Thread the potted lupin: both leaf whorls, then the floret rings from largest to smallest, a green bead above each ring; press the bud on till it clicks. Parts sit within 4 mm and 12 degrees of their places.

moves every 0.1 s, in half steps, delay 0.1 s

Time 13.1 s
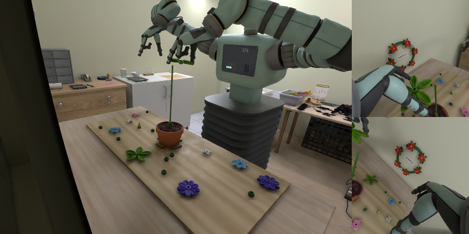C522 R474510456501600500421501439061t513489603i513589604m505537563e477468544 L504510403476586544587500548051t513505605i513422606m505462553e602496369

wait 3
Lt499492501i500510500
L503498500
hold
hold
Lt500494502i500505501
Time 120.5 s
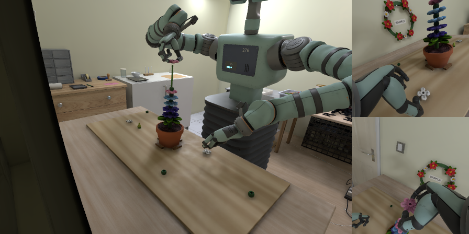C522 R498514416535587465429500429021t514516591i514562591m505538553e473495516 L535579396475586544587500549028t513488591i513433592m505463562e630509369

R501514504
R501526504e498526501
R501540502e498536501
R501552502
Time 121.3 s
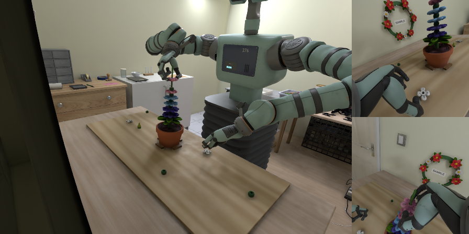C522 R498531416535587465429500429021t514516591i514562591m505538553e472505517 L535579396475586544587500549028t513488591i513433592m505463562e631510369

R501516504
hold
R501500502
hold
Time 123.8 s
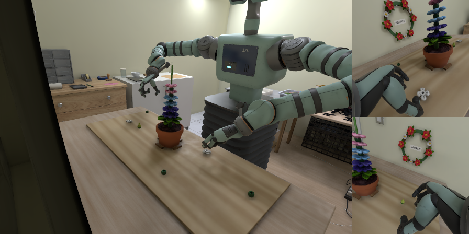C522 R471563475532587461422500437033t512508592i513571593m505537562e482509579 L535579396475586544587500549028t513488591i513433592m505463562e630510369

R470550584500506500500
R472550583500506500500
R474546578
R476542572500504500500
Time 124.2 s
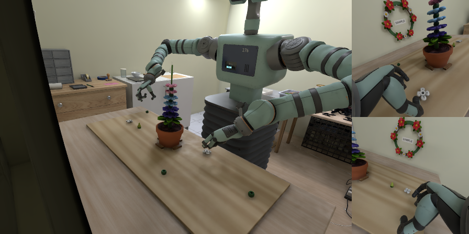C522 R465573491530586460420500440033t512508592i513571593m505537562e489504588 L535579396475586544587500549028t513488591i513433592m505463562e630510369

R483530552500504500500
R491518533
R496508517503502500500
R499500506
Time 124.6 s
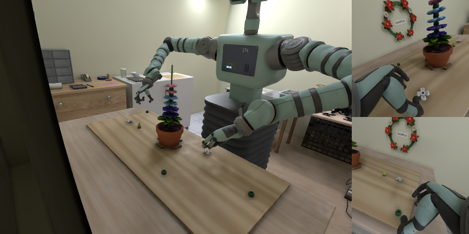C522 R461580501529587459418501442033t512508592i513571593m505537562e491502590 L535579396475587544587500549028t513488591i513433592m505463562e630510369

hold
hold
hold
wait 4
R505498496
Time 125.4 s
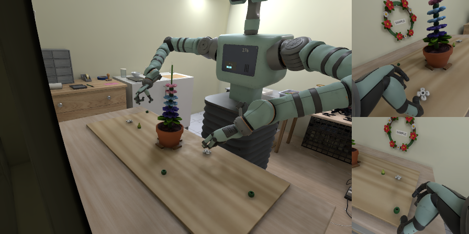C522 R461579501529587460418501442033t512508592i513571593m505537562e491502590 L535579396475587544587500549028t513488591i513433592m505463562e630510369

hold
hold
hold
R506506495t501505499i501494499
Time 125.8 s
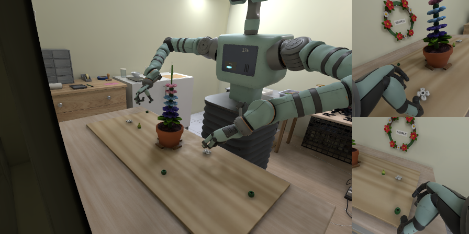C522 R462580501529587460418501442033t512508592i513571593m505537562e491503590 L535579396475587544587500549028t513488591i513433592m505463562e630510369

R511516488498500501500t501511499i501489499
R514526483t501507500i500499500
R516532482t500503499i500497499m500500499
R511526485t501501499i501496499m500500501
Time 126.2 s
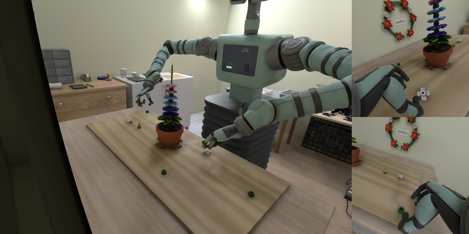C522 R464584498529587459418500442022t513516591i513565592m505537562e491511589 L535579396475587544587500549028t513488591i513433592m505463562e630510369

R508520491
R508516494t501502500i501495500m500500501
R507514496t500503500
R504506499t500503500
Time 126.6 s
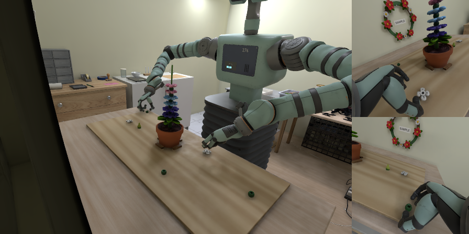C522 R465590495529587459418500442018t514517591i514559591m505537563e491517589 L535579396475587544587500549028t513488591i513433592m505463562e630510369

Rt500501499i500498499m500500499
Rt500501500i499500500
Ri500499500
Rt500503499i500497499m500500499
Rt500501500i500501500m500500501
Rm500500501
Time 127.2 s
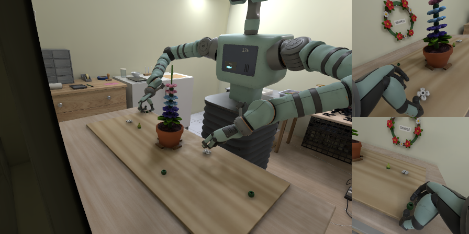C522 R466590495529587459418500442013t514521590i514557591m505537562e491517589 L535579396475587544587500549028t513488591i513433592m505463562e630510369

hold
hold
R501498502t500502500i500498500
R500498503t501505500i501495500
hold
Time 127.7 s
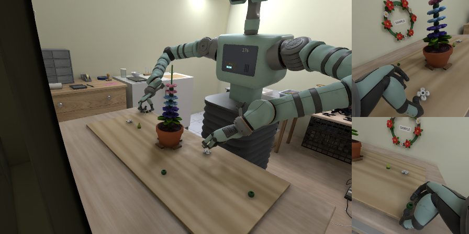C522 R465590495529587459418500442012t514522590i514557591m505537563e491517589 L535579396475587544587500549028t513488591i513433592m505463562e630510369

Ri500495500
Ri500496500
Rt500501500i500496500
Rt500502500
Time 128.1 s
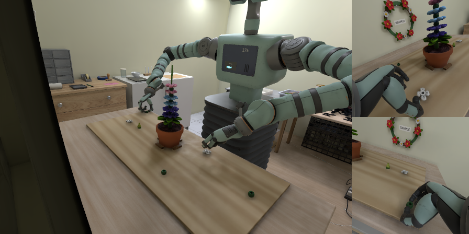C522 R465590496529587459418500442006t515525591i515552592m505537563e491517589 L535579396475587544587500549028t513488591i513433592m505463562e630510369

R501494502t500498500i500499500
R501482502t500501499i500498499m500500499
R503466497t500502498i501497498m500500497
R507442489t500504498i501496498
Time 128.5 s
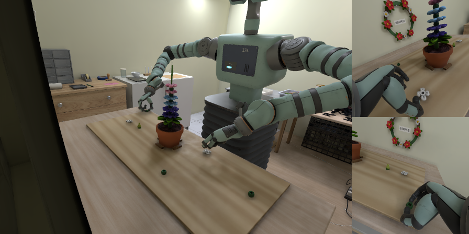C522 R465587495529587459418500442006t515525590i515551591m505537562e491514589 L535579396476587544587500549028t513488591i513433592m505463562e630510369

R510424481m500500497
R517420460500498500500i500497499m500500497
R524424441500496500500
R529428432500496500500m500500497
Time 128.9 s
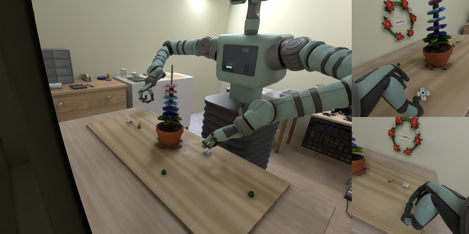C522 R469569485529587460419500441005t515526590i515551591m505537558e488508587 L535579396475587544587500549028t513488591i513433592m505463562e630510369

R530432429500496500500
R528434427500494500500
R528434427497494500500i501496499m500500498
R530432429497494500500
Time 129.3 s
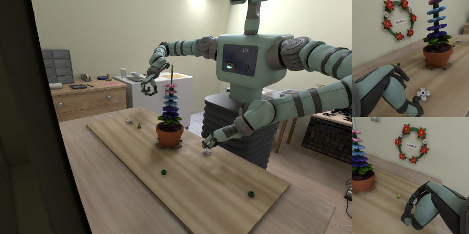C522 R474557471531587461421500438005t515526590i515551591m505537556e481511577 L535579396476587544587500549028t513488591i513433592m505463562e630510369

R530432429500494500500
R530434426500494500500
R530434426
R528434427498496501500
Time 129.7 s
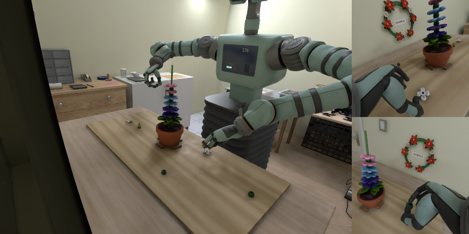C522 R481541453532587462424500435005t515526590i516550592m505537554e474511560 L535579396476587544587500549028t513488591i513433592m505463562e630510369

R528434430498494501500
R528434430499494498500
R530434429499494498500
R530434429
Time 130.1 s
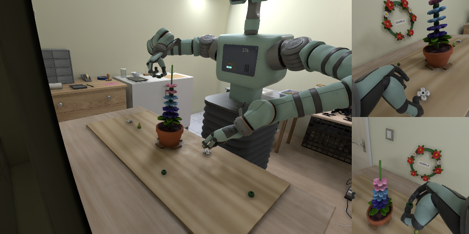C522 R487529439534587464427501432005t515526590i516550592m505537554e470506542 L535579396475587544587500549028t513488591i513433592m505463562e630510369

R530434429498496501500
R526436434498496501500
R524444441498496501500
R519458456498496501500
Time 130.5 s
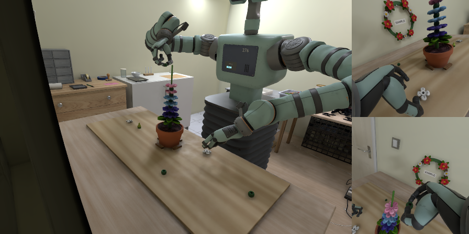C522 R493515422535587465429500429005t515526590i516550592m505537554e471498524 L535579395475586544587500549028t513488591i513433592m505463562e630510369

R512470474t501503500m500501500
R505484491
hold
hold
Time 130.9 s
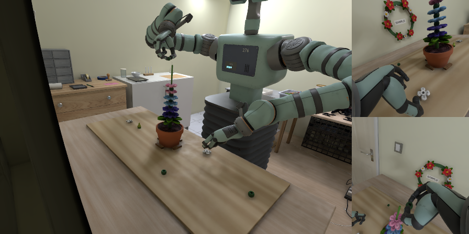C522 R494512419535587465430500429005t515526591i516550592m505538554e472495520 L535579396475586544587500549028t513488591i513433592m505463562e630510369

hold
hold
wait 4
R499496506
hold
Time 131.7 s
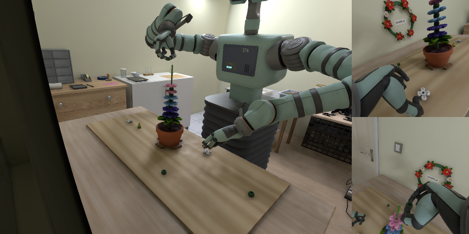C522 R494512420535587465430500429006t515526591i516550592m505538554e472495520 L535579396475586544587500549028t513488591i513433592m505463562e630510369

hold
R501498504
hold
R501498502 L500498503
R506498498 L498506510
R512500493 L494516515
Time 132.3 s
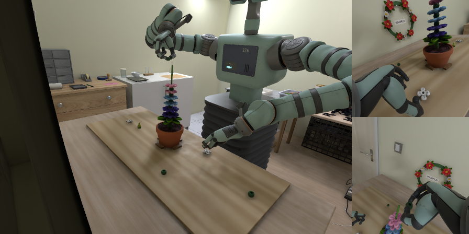C522 R494512420535587465430500429006t515526591i516550592m505538554e472495520 L535580396475586544587500549028t513488591i513433592m505463562e630511369

R515502487 L491526520
R517502486 L489530522
R515502490 L492528519500500500500
R509502495 L496520514
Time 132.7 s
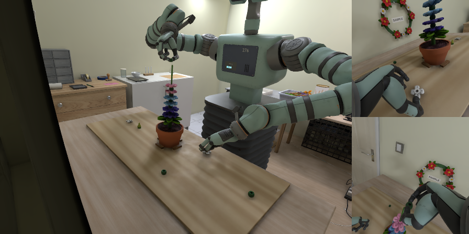C522 R497513416535587465429500429006t515526591i516550592m505538554e473495516 L533587400476586544587500549028t513488591i513433592m505463562e628518370

R506504501 L498516510
R503506503 L499514508
R500510503 L499506506
R500516503 L500500503
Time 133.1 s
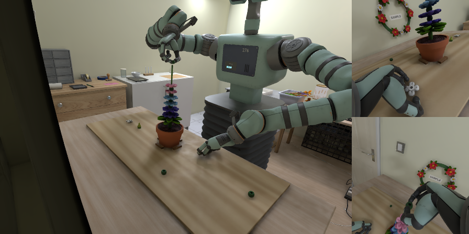C522 R498515416535587465429500429006t515526591i516550592m505538554e473496516 L532590401476586544587500549028t513488591i513433592m505463562e627522371

R501524504
R501532504
R501542502e500536500
R501544502
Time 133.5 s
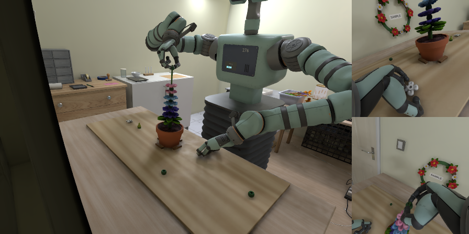C522 R498522416535587465430500429006t515526591i516550592m505538554e472502516 L532590401476586544587500549028t513488591i513433592m505463562e627522371

R500536503
R501524504
R503516503
R503512503
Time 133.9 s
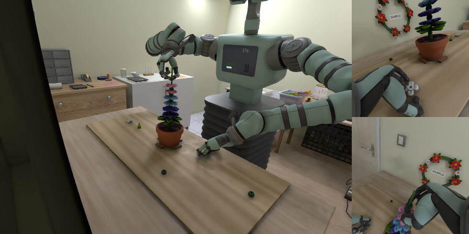C522 R498529416535587465429500429006t515526591i516550592m505538554e472506517 L532590401476586544587500549028t513488591i513433592m505463562e627522371

R501508502
hold
hold
hold
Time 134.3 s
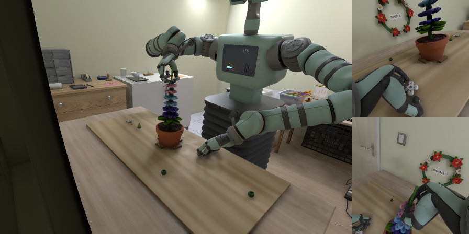C522 R498531416535587465429500429006t515526591i516550592m505538554e473507517 L532590401476586544587500549028t513488591i513433592m505463562e627522371

Rt501502499i500498499 Lt500494500i500506500
R501498504t500501500i500499500 Lt501489500i501510500
Rt500499500i500501500 Lt500497499i500502499
R498498504t500498500i500502500 Lt500501500i500501500
R489494515t500497500i500503499 Lt499505499i500502499
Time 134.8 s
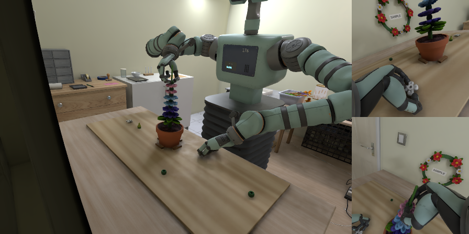C522 R498531416535587465430500429007t515525591i515551592m505538554e472507517 L532590401476586544587500549019t514482591i514439592m505463562e627522371

R476492527t500497500i500503500 Lt500501500i501506499m500500499
R457500546t499492501i499509500m500499503 Lt500497499i501507498m500500497
R443514560t498488500i498513500m500500505 L500494503t500497500i500503500m500500501
R438536564500504500500t498491500m500499506 L500480503t500499500i500500501m500500501
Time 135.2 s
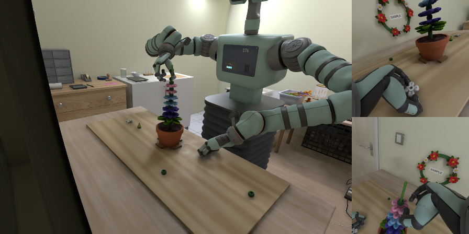C522 R491532423535587465429499429015t515519591i515557592m505537556e470507528 L532590401475586544587500549018t513484590i514444590m505463561e627522371

R439556561502506499500m500500505 L500460503t500498500i500502500m500500501
R440564559502506499500e506540567 L494434502t501496499i501505498m500500497
R440566559500508500500m500500502 L488412502t500495499i501506498
R440566559500508500500 L478400502i501506498
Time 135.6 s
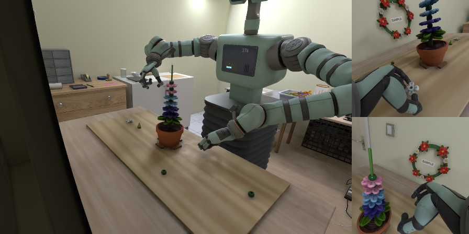C522 R475546437534587463426500433027t513512591i513566591m505537562e471515544 L531577401475586544587500549016t514482591i514443591m505463560e627512369

R441566561500508500500 L468398503t500495499i501508498m500500497e472432492
R440566559500508500500 L461398503t500495498e466434494
R440566559500508500500 L460398505m500500497
R440566559500508500500 L461398503m500500497
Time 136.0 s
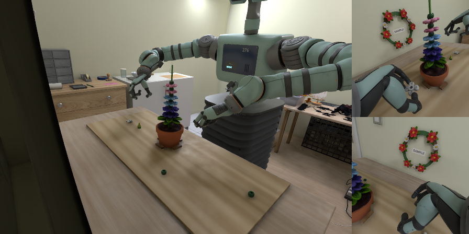C522 R464560449532586461423500437027t513512591i513566591m505537562e475520556 L524558401476587544587500549015t514481591i514444592m505463557e621498368

R442564558501506502500 L460398502
R445560556501506502500 L458398503
R448556550500508500500 L461398506m500499498
R461542537 L459400510i501507497
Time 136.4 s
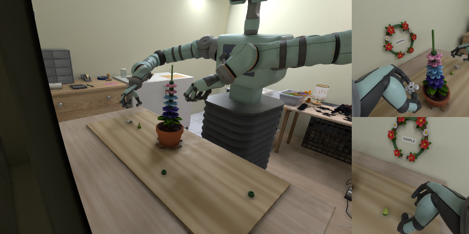C522 R451574461530586460420500440027t513512591i513566591m505537562e478523563 L514536402476587544587500549014t514480591i514444592m505463555e615488369

R475526526 L454404517t499498499
R489512515501502502500 L455414527i501506497
L460426536e444464517
L468452537e457472514
